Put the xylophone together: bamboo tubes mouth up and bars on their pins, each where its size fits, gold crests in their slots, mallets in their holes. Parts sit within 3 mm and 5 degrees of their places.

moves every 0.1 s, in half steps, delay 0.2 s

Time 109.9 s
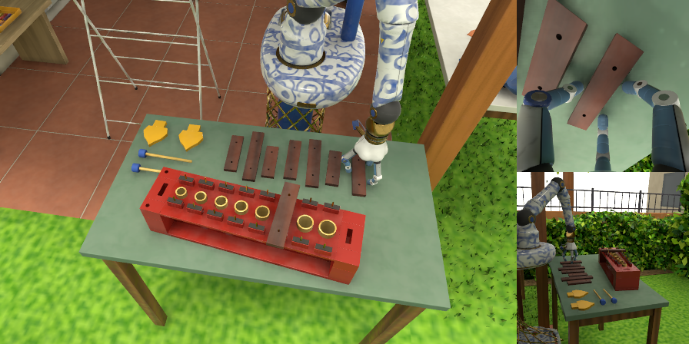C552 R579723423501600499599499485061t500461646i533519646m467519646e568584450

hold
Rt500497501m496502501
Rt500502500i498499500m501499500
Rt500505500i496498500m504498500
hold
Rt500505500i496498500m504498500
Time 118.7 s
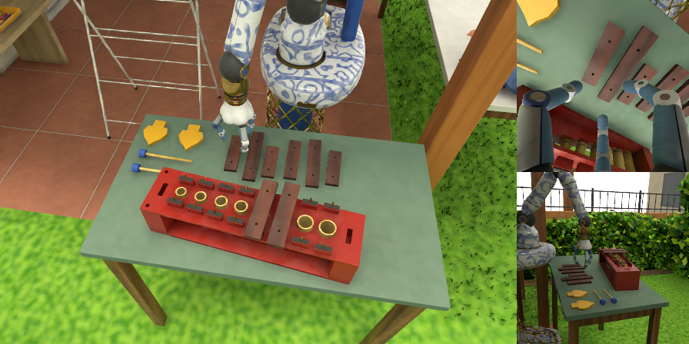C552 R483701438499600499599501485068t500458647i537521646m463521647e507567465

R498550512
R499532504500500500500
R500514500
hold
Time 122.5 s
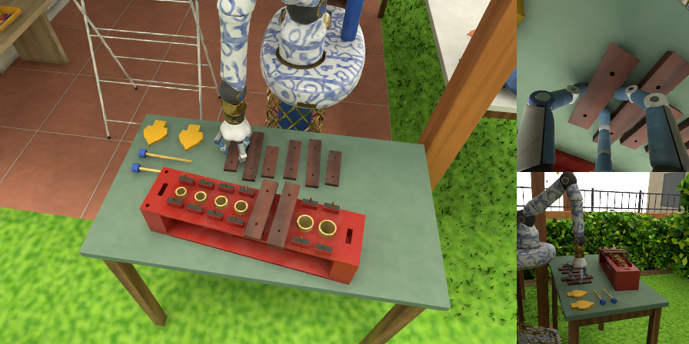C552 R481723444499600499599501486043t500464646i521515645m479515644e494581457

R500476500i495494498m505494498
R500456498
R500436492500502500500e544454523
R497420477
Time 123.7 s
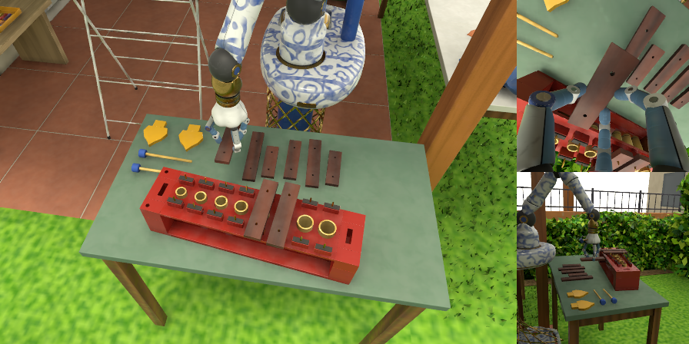C552 R480685418499600500598500480042t500464647i521516645m480516645e515565465

R494452409500506500500
R492456409498506500500
R493462407498504500500e501536455
R494478403498504500500
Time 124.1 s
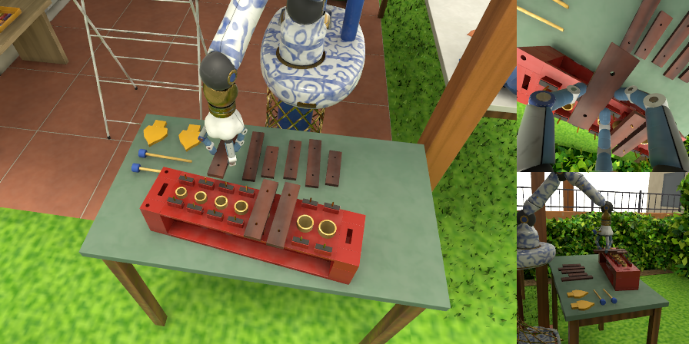C552 R478674398500600500597500476042t500464647i521516645m480516645e515570457

R495500407
R495530434498502500500
R496550460498504502500
R499546484
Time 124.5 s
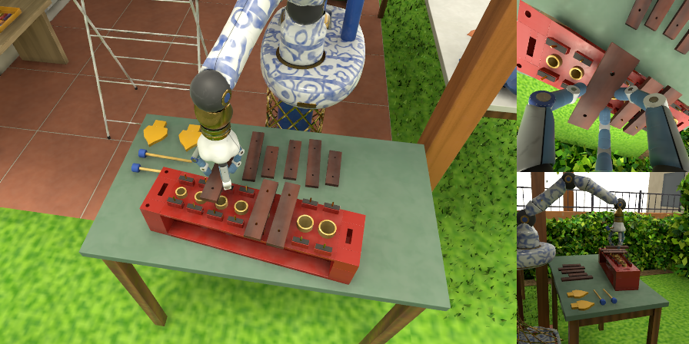C552 R477674379500600500596500474042t500464647i521516645m480516645e514582446

R501530496
R500514500
hold
hold
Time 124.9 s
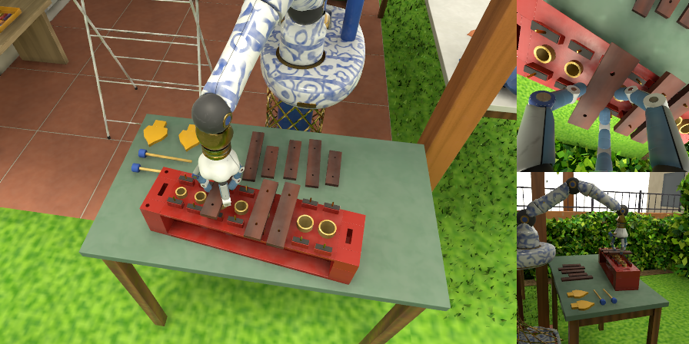C552 R477681377499600499596501472042t500464647i521516645m480516645e513586443

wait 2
R502504500
R504508501502500500500
R502512500
R500514500
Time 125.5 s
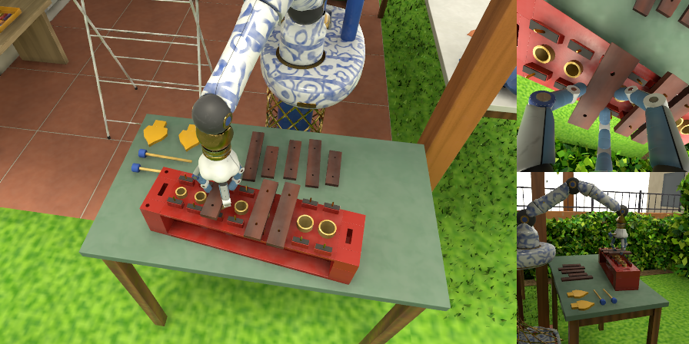C552 R478682377499600499596501472042t500464647i521516645m480516645e513586442

R500516502
R500518502
R500516500
R500510498
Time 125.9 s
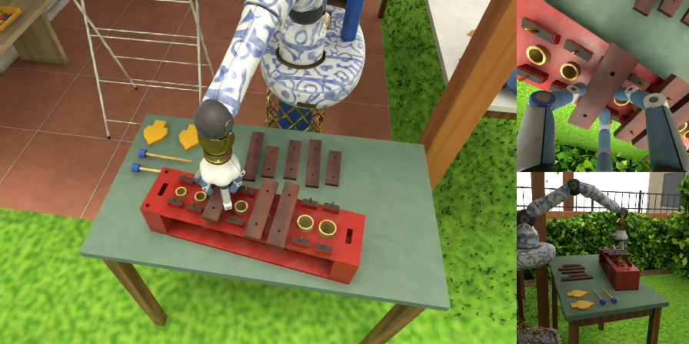C552 R478685377499600500596501472042t500464647i521516645m480516645e513588441

R500504500
hold
hold
hold
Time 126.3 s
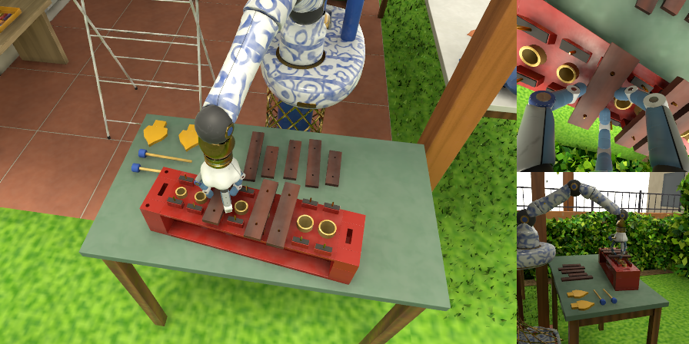C552 R478687377499600500596501472042t500464647i521516645m480516645e512589441

hold
R500502500t500506499i498497499m502497499
Rt500499500i499500500m501500500
Ri501500500m499500500
R500498500t500498500i502501500m498501500
R500496500t500498500i503501500m497501500
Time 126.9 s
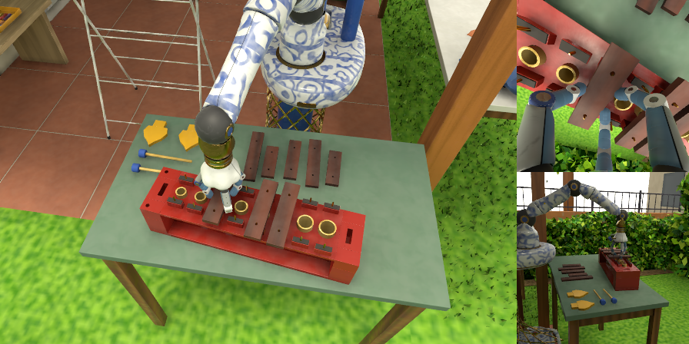C552 R478688377499600500596501472044t500463647i521516645m480517645e512589441

R500494500t500498500i503501500m497501500
R500486500t500493500i511504501m489504501
R502474502t500495499i512504501m488504501
R507454506t500498499i511503501m489503501
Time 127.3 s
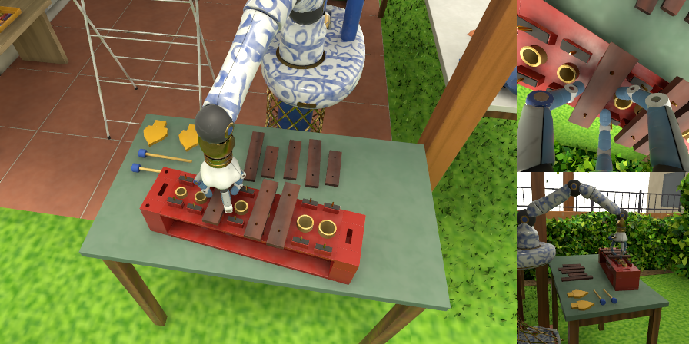C552 R478686377499600500596501472052t500459647i525518645m475518645e513588441

R516438511t500501500
R541442527500498500500
R566456544m498500501
R583482554502498500500
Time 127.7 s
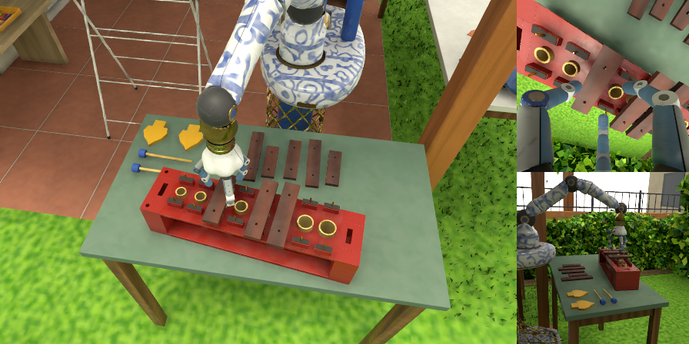C552 R482675380499600499596501473067t500457646i535521646m465521646e516580447

R586506559
R586520559502498498500e546462536
R586526559500498498500
R586528559
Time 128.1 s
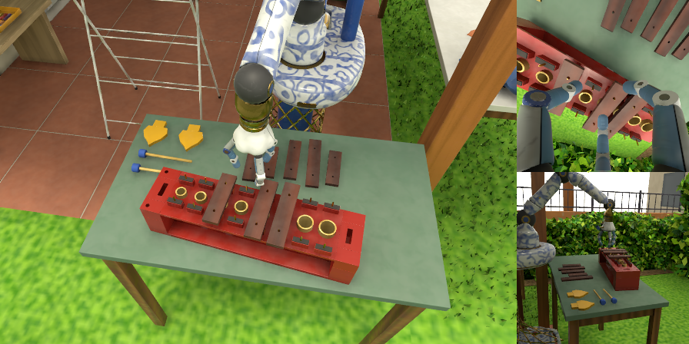C552 R501675392499600499597501474068t500458647i536521646m463521647e526569457

R586530559502498498500
R584528558502496498500
R584528558
R584528558500498500500
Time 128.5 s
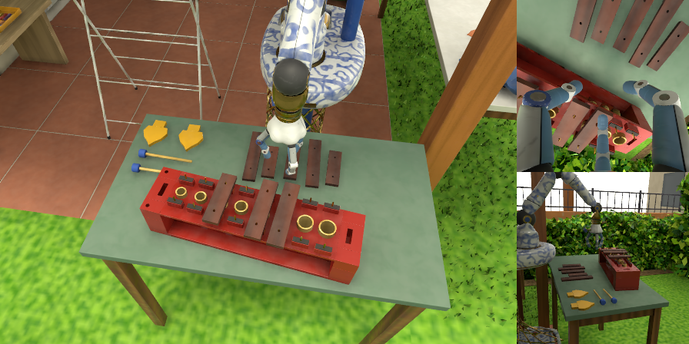C552 R520681405499600499597500476068t500458647i536521646m464521647e534563463

R584528556500498500500
R584530558
R582532558502498498500
R581538553
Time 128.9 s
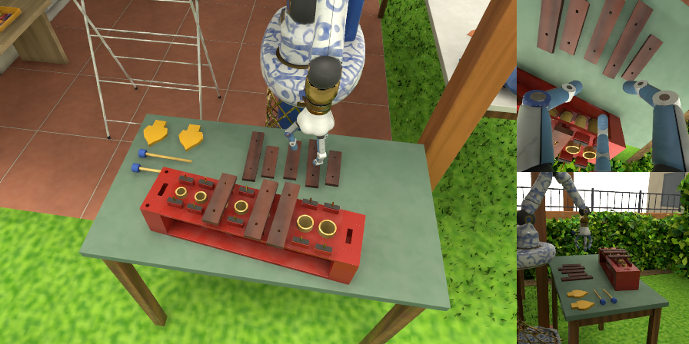C552 R539688418499600499597501477068t500458647i536521646m464521647e541561468

R575548550500498498500
R566562546
R555574538500498500500
R538576524
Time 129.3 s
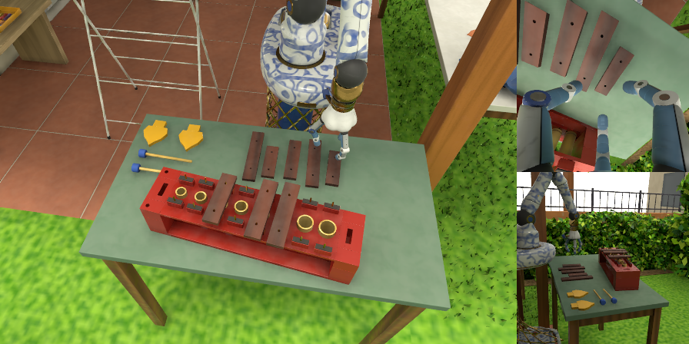C552 R555699429500600499598500478068t500458647i536521646m464521647e550564466

R521570515500498498500
R511550508
R504530503
R500514502
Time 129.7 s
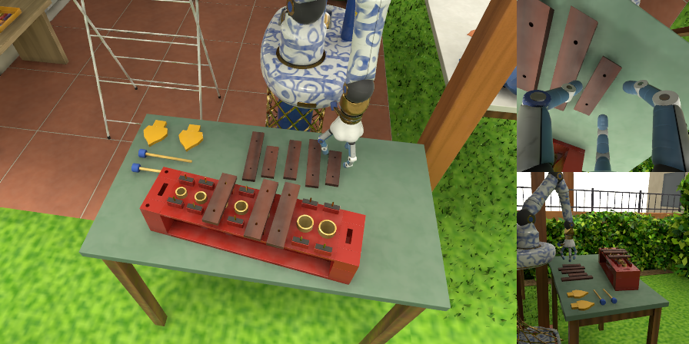C552 R561714432500600500598500480068t500458647i536521646m464521647e556573455

hold
hold
hold
hold
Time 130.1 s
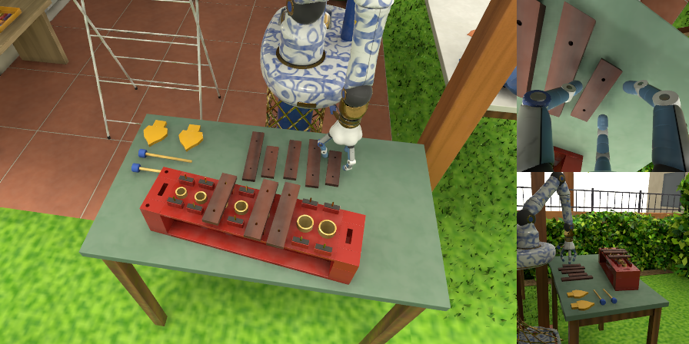C552 R561716433500600499598500480068t500458647i536521646m464521647e556575454

R500506500t500501500i499499500m502499500
R500514500t500505499i494496499m507496498
R500524500500502500500t500501500i499499500m502499500
R500530498t500505499i494497499m506497499
R500526500t500500501i502501501m498501501
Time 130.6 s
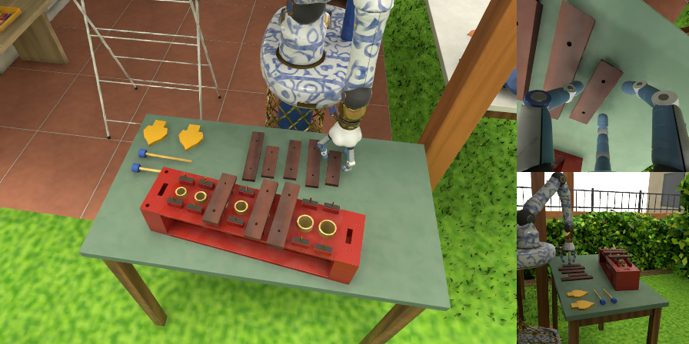C552 R561719433500600499598500479060t500461646i533519646m468519646e556577451

R500516500
R500508500
Rt500499500
hold
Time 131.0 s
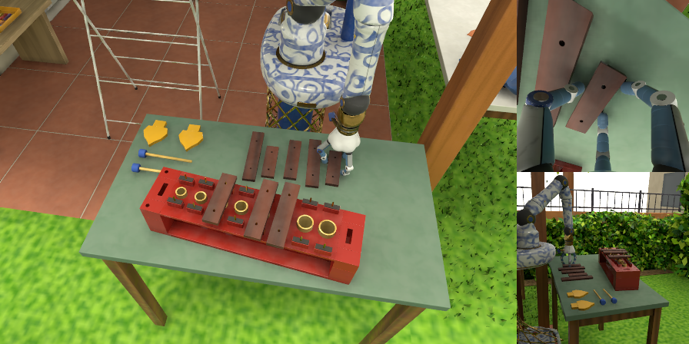C552 R561723432500600499598500479061t500461647i534519647m467519646e557581448

Rm498501500
Rt500503500i498499500m502499500
Rt500505500i496498500m504498500
Rt500505500
Rt500506500i496498500m504498500
Rt500501500i496498500m504498500
Ri500499500m504497500
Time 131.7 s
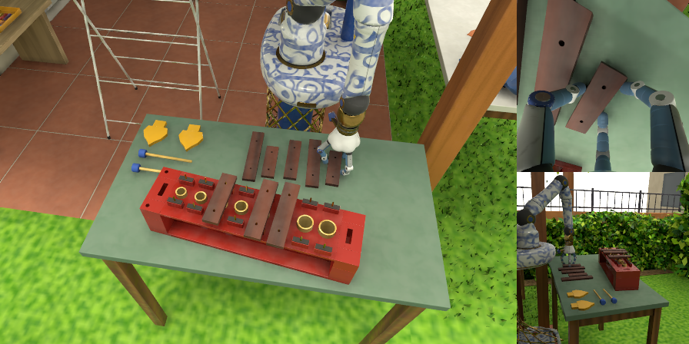C552 R561723432500600499598500479055t500464647i531518647m470518646e557580448

Ri501500500m504497500
Rt500506499i496497499m504497499
R500502502t500510497i490494497m509495497
Rt500513496i487492495m512492495
Ri490493496m510492496
Rt500512497i494492498m506492498
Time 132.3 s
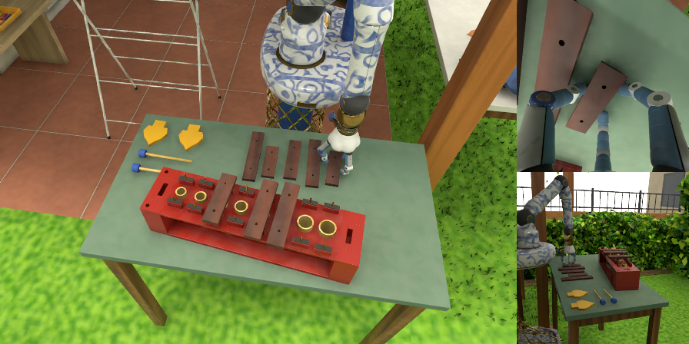C552 R561723432500600499598500479048t500465647i526517646m475517646e557581448

Ri495493498m505493498
hold
hold
R500490500
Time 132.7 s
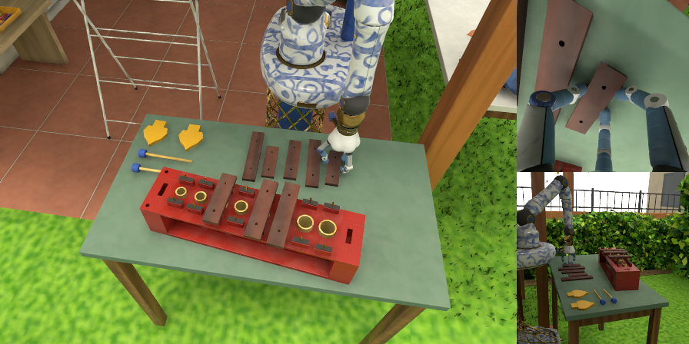C552 R561723433500600499598500479042t500465647i521516645m480516645e557581448

R500474500
R496452499
R491432496
R478418489e479440563
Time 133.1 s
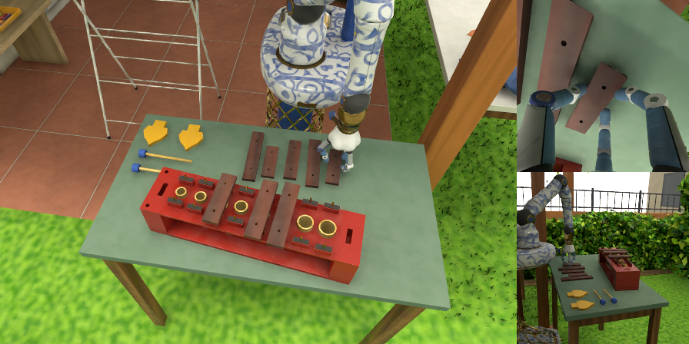C552 R561719433500600499598500479042t500465647i521516644m480516645e556576452

R465410483500502500500
R452414476
R437424469
R425436460
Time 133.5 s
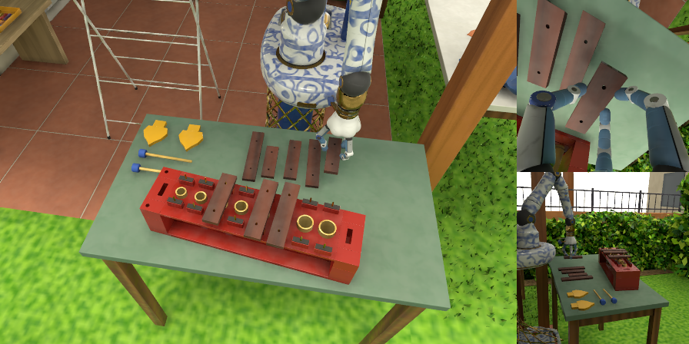C552 R556701430501600499598499478042t500465647i521516644m480516645e549563466

R417448458502502502500
R415458456
R411464455500502500500
R409468455
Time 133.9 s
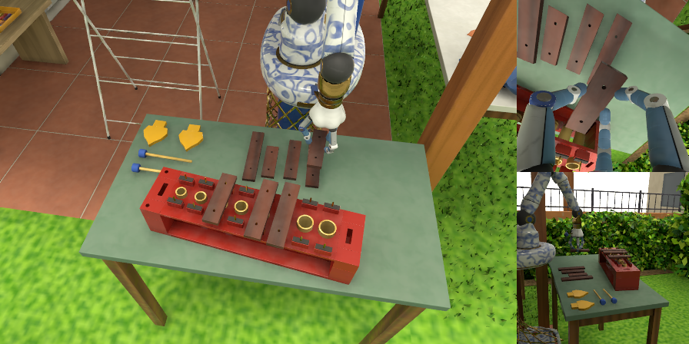C552 R539687422500600499597500477042t500465647i521516644m480516645e539560471

R409472455500502502500
R410472453500502502500
R410472453
R409472455498502500500
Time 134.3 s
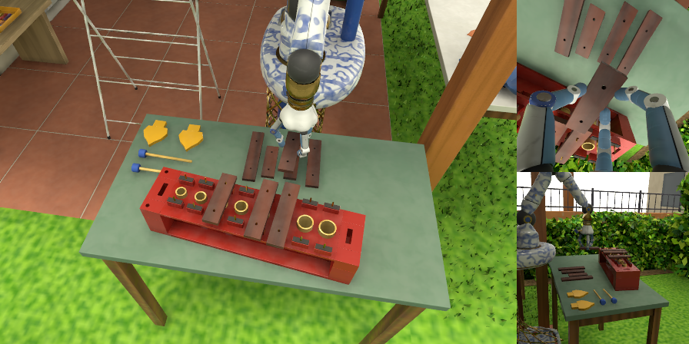C552 R519680412500600500597500476042t500465647i521516644m480516645e531561467

R409472455498504502500e475518472
R409472455
R412474453500502502500
R409476455
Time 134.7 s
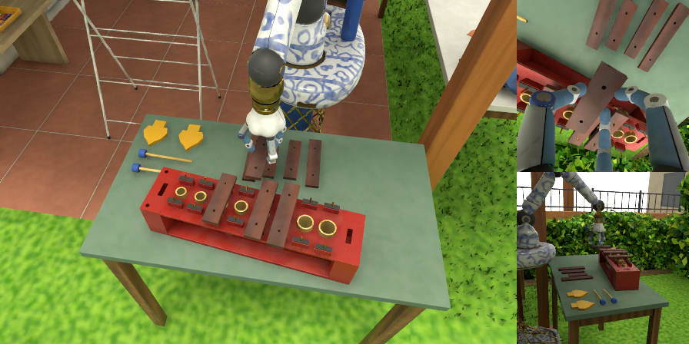C552 R498674401500600499597500474042t500465647i521516644m480516645e525565461

R407480454
R409496455
R415518458498502500500
R437542469
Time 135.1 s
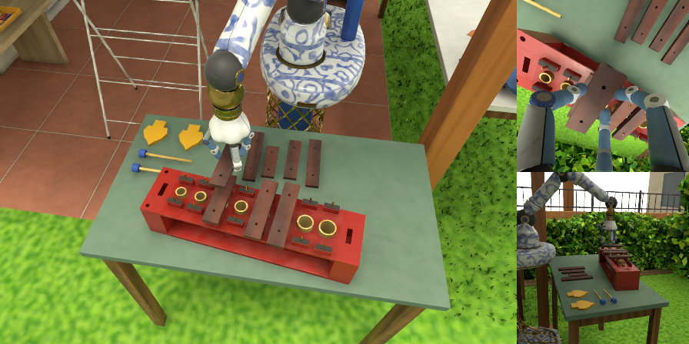C552 R478669391500600500596500474042t500465647i521516644m480516645e515574453

R463556480
R484546490
R494530499500502502500
R500514500i496492498m504492498
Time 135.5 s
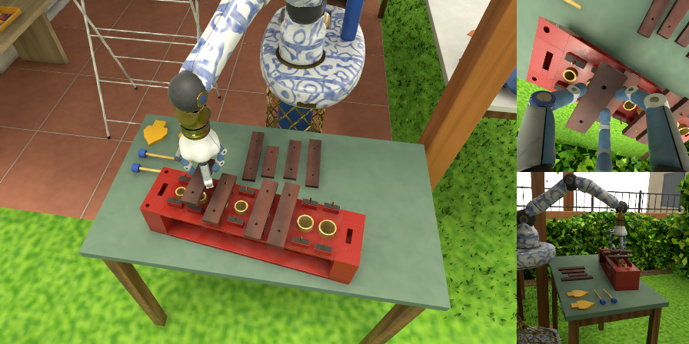C552 R466678385500600500596500473042t500465647i521516644m480516645e507583447

R502504500
hold
hold
hold
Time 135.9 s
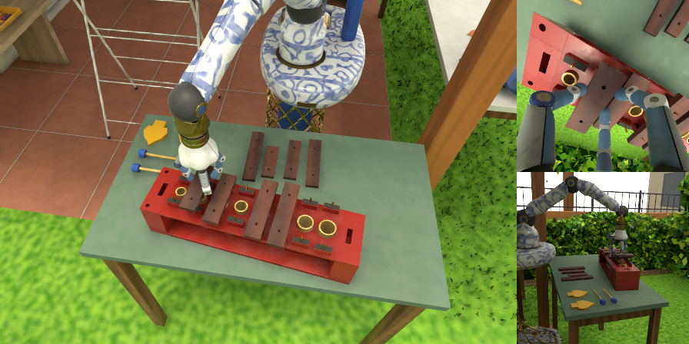C552 R465681385500600500596500472042t500465647i521516645m480516645e507584446

R504504501499498504500
R504510501499498506500
R502512500
R500514502
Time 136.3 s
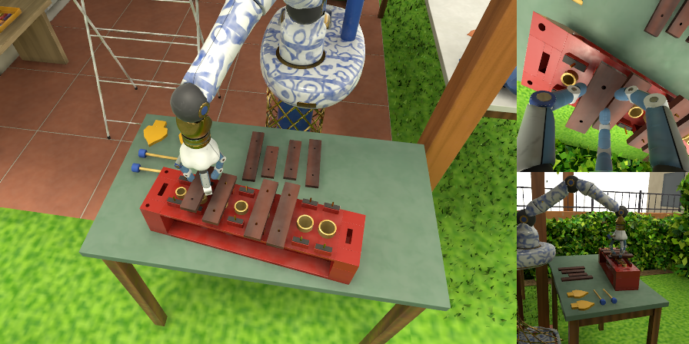C552 R466682385497600499596502473042t500465647i521516645m480516645e508584446

R500512502
R502510500
R500510500
R500510500
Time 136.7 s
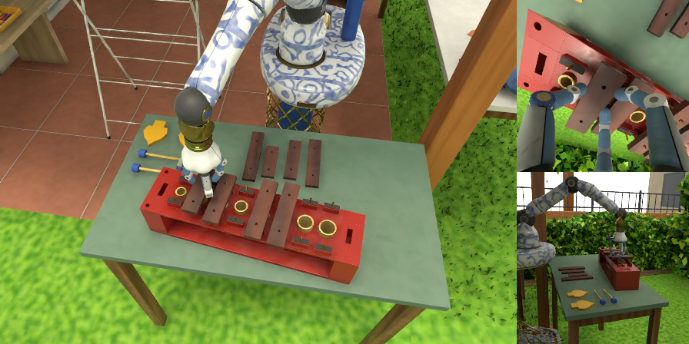C552 R466685385497600499596503473042t500465647i521516645m480516645e508585445

R500506500
hold
hold
hold
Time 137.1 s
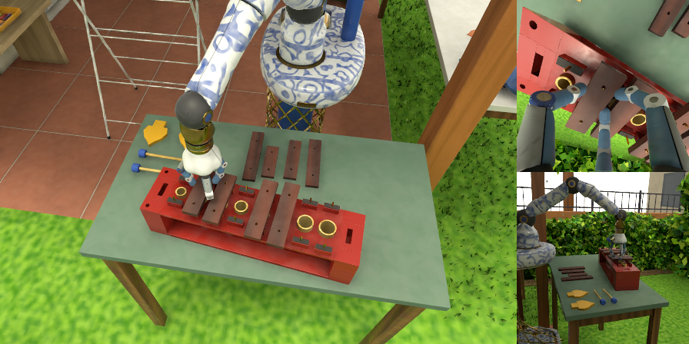C552 R466687385497600499596503473042t500465647i521516645m480516645e508585445

hold
R500500500t500506499i498496499m502496499
R500502500t500500499i499500500m501500500
R500500500t500499500i501500500m499501500
Rt500499500i502501500m498501500
R500496500t500499500i503501500m497501500
R500494500t500498500i503501500m497501500
R500488500t500492499i512505501m488505501
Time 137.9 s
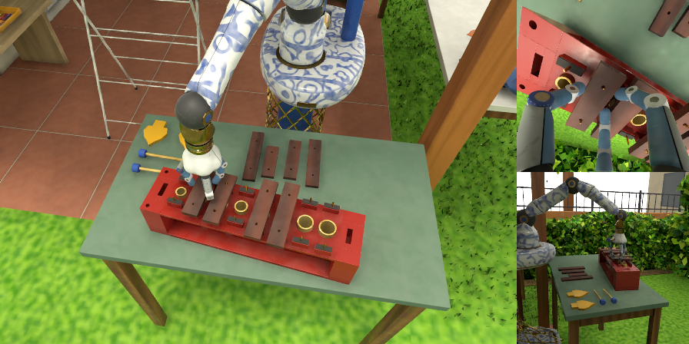C552 R466687385497600499596503473045t500462647i521517645m479516645e508585445

R500480500t500494499i512504501m488505501
R500464500t500498499i511503501m489503501
R500454502t500502500i506501501
R500460502
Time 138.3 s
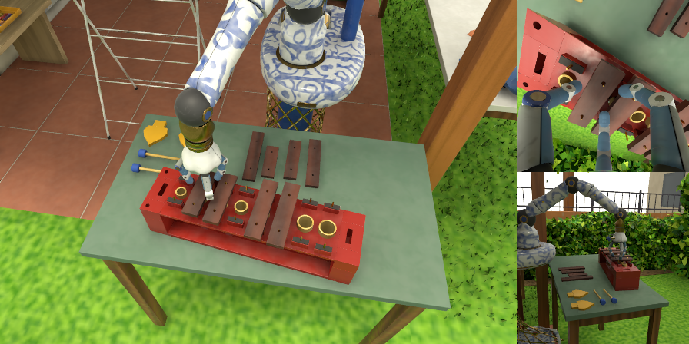C552 R466683385497600499596503473064t500456646i532520646m468521646e509583446

R500474500
hold
R500496500
Rm499500500
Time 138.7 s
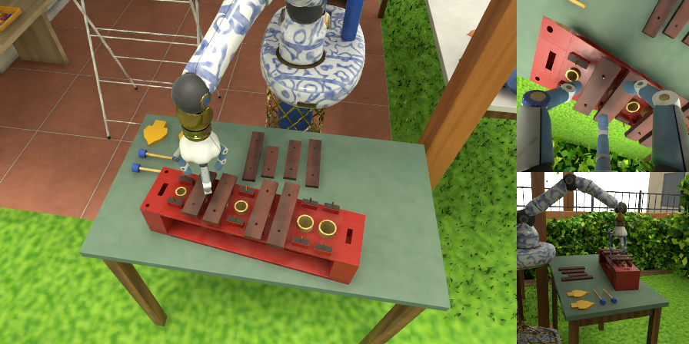C552 R466676385497600499596503473067t500458646i536521646m465521646e509581448

hold
B500501500
B499507500
B496517500
B493526499
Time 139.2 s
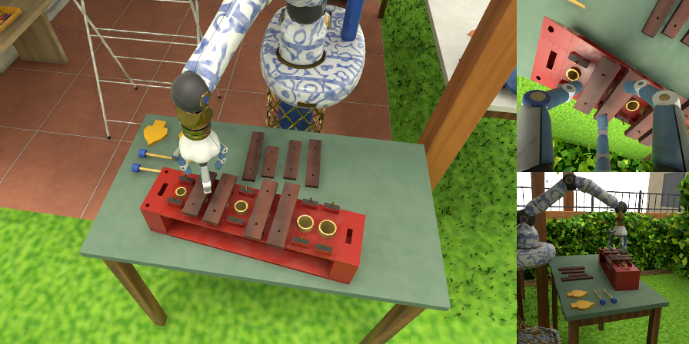C552 R467676385497600499596502473068t500458646i536521646m464521646e510581448

B491533499
B491534499
B492530500
B494523500
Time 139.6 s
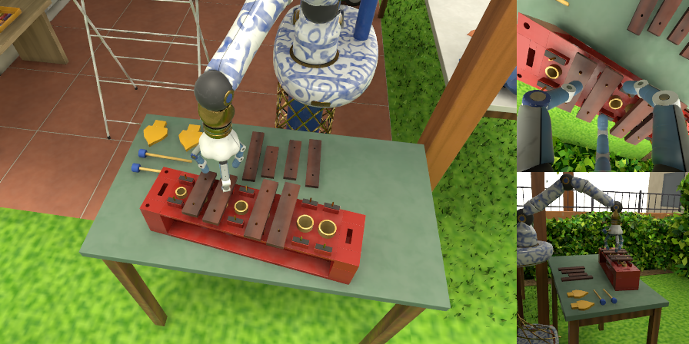C552 R481676387497600499596503473068t500458646i536521646m464521646e524581450

B496513499
hold
hold
hold
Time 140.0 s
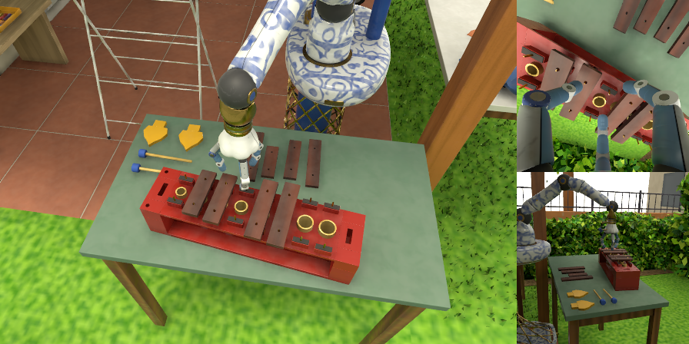C552 R487676388497600499596503473068t500458646i536521646m464521646e530581451

hold
hold
hold
R501492504500502500500t500496500i504502500m497502500
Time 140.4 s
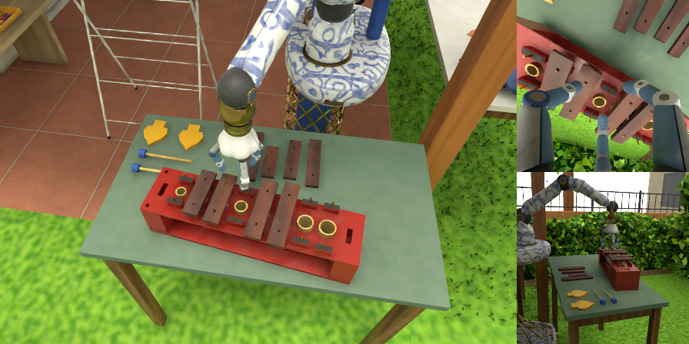C552 R487676388497600499596503473068t500458646i536521646m464521646e530581451

R501484513500504500500
R503488533500508500500t500497500
R507498557500514500500
R509514575500522500500
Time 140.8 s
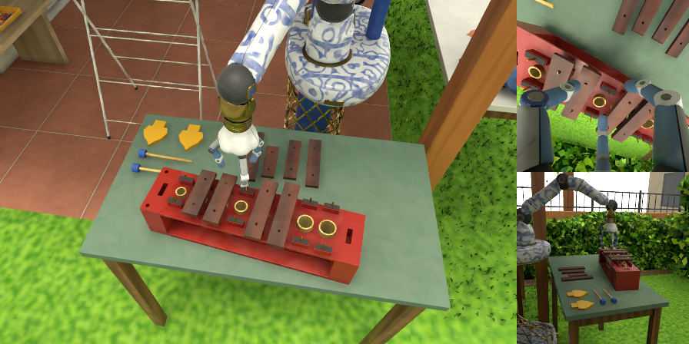C552 R487674392497600499595503469074t500455646i539523646m461522646e531578453

R510530588500526498500
R510538592500530498500
R509538594500534498500
R511538594500536498500
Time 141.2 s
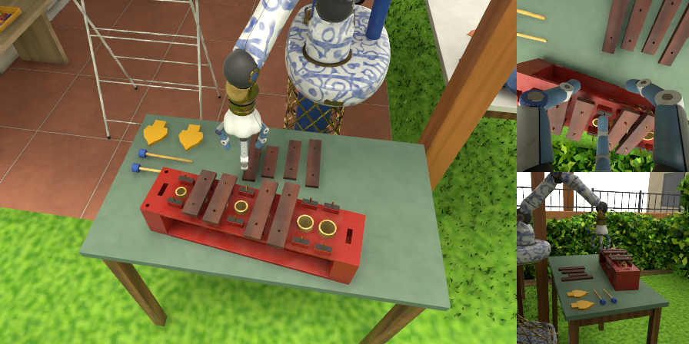C552 R489680410498600499587502451075t500455646i540523646m461522646e533570461

R509540594502536498500
R510540592502536498500
R510540592500536498500e499492514
R510544590500536498500e492496509
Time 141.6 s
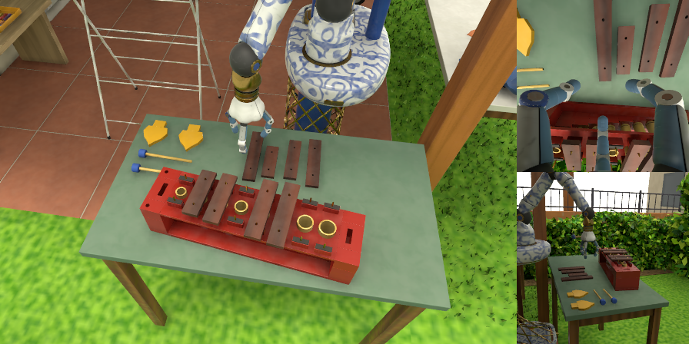C552 R492689431498600499571500429075t500455646i540523646m461522646e533565467

R509550586502534500500e478502506
R509560577502532500500e464514499
R509570563500528498500e451526492
R505570546500524498500e443536488
